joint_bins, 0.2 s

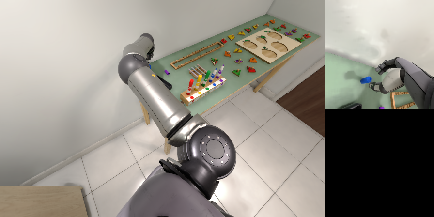R joints 100 5 -61 57 71 -35 -12, 602 -489 74, 0 0 -100, 67 -74 0, 31, tips 12 18 105, 20 61 106, 5 61 105, -8 34 55. Torso joints 682. Base. Head -48 58. Camera 97 -53 580, 35 -39 -85, -75 -66 0

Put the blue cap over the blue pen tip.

126 129 129 127 129 129 128 98 128 128 128 128 128 128 128 128 128 128 128 128 128 128 128 128 128 128
